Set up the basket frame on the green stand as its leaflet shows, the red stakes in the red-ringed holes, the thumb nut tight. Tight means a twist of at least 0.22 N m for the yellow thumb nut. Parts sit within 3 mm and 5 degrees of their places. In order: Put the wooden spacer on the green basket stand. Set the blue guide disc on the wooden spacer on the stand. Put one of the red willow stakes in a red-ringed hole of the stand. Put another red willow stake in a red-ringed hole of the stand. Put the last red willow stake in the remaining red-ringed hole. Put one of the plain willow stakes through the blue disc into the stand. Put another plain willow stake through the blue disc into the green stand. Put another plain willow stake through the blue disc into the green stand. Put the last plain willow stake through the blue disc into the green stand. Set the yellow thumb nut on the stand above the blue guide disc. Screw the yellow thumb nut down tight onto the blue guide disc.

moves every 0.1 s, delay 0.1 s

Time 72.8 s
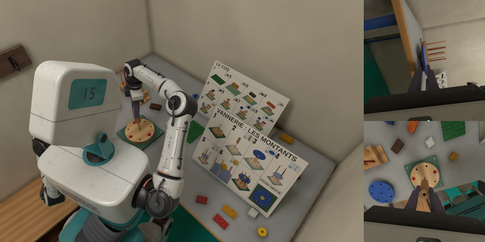C550 R442719442489599495535500406030e497644387 L371750469575505566504400504015e355759360

R500530500
R500521500
R500514500
R500508500
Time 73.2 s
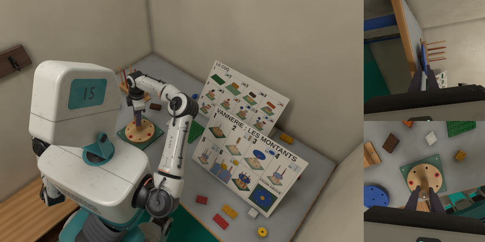C550 R442733442488599495535500406030e498649390 L371750469575505566504400504015e355759360

R500503500
hold
hold
R500500500
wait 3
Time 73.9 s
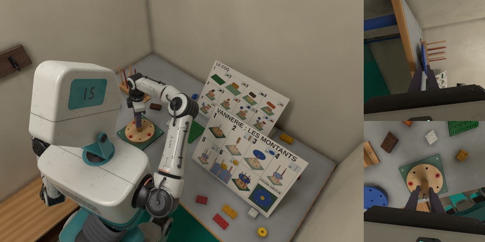C550 R442735442489599496535500406030e498650390 L371750469575505566504400504015e355759360

R500500500500500500520 L504500504
R500499500 L508501507
R500492500 L511501509
R500482500 L512500510
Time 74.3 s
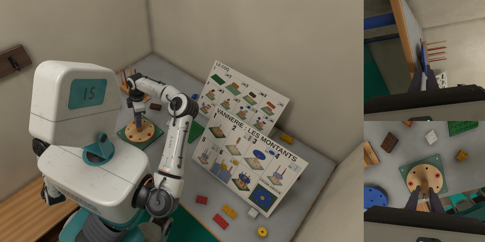C550 R442734442489599495535500406038e498650390 L373750471575505566504400504015e355760361

R500467500 L512500511
R501457499500500500506 L512500511
R507460492501499501500e507481486 L510500509
R516469484502498502500e520480480 L508500507
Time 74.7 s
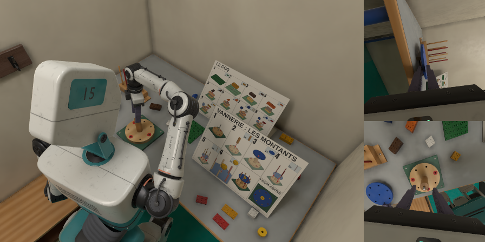C550 R442719441488599496535500406056e498646388 L379750476575505565504400503015e357761364

R529478472503497503500e541481470 L505499504502500498500
R539485461504497505500e556485459 L502499501504500496485
R545492455504497505500e561493451
R548498454504497505500e559502447 L500499500
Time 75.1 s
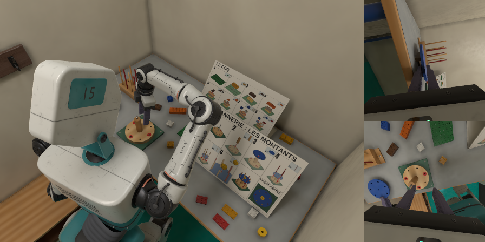C550 R456710427483598502538508408056e515637374 L380750477575500566500400500015e359761365

R549503455504498504500e555509445 L500492500
R549507455503499503500e550516442 L501483500
R549511456502500502500e544523441 L503475498500501499500
R550514456501501502500e538530438 L507470495500504499500
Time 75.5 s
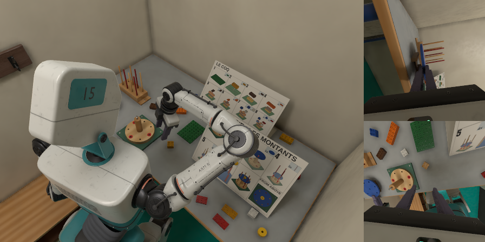C550 R477712408477597508540517410056e539641349 L381745477576500566500400500008e359761365

R550517456501502501500e531536436 L520467487500510500500
R550518457501502500500e524543435 L533465478501515500500
R551520458501503499500e516549436 L543464471501520499500
R551521458500505499500 L548464466500523499500
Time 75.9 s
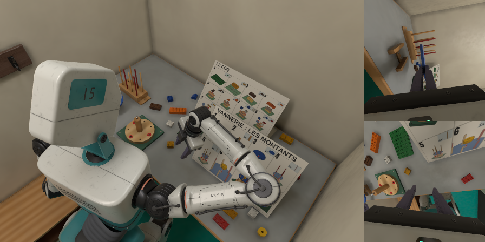C550 R498719389475596513537521409056e553657320 L391731470586500552500400500008e353760368

R550522458499506498500 L550465464500525500500
R551522458498507497500 L551467464501526500500
R552522457497508496500 L550472463500526499500
R552521456497509496500e477556462 L548477464500525499500
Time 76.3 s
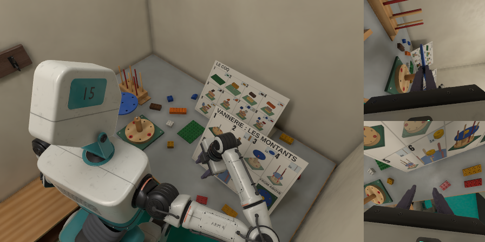C550 R520728371478596515528521406056e553683294 L413716454599500516501400500008e347759380

R551520456497510495500e473543465 L539487470500520499500
R552519456496510495500e472522466 L529498478500515500500
R553518454494511494500e473505467 L516508488500508499500
R553516453494512494500e474492469 L505513496500503499500
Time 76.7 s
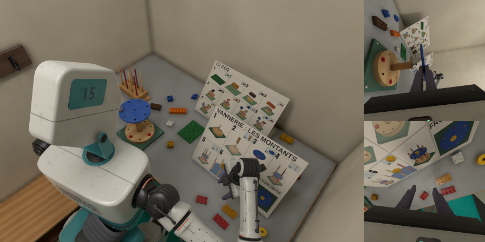C550 R542736352485598515515517403056e541702277 L429712442599500488500400500008e348758392

R552512451493513494500e477482472 L500509499
R552510451492513494500e481473476 L500504500
R550507453492513494500e486469483
R546504456492512494500e491472490
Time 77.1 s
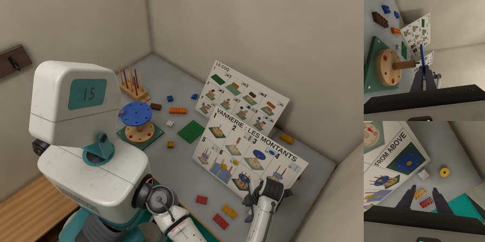C550 R563742331494600507497507400056e531696265 L429716442599500487500400500008e349759390

R534505466494509496500e495479495
R522508478496506497500e497488497 L500500500
R511512489
R504514496
